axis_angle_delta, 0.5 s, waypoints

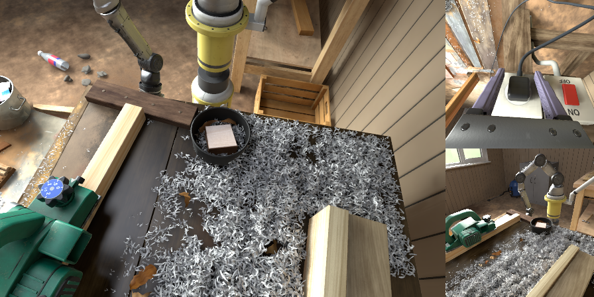R 214 -180 539, 48 0 -88, 0 100 0, 56. Camera 680 86 1320, -50 -1 -87, -15 99 8

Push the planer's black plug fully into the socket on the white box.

position: -2.2 0.1 5.0; rotation: -0.03 1.00 0.05 5.0; gripper: 6.2
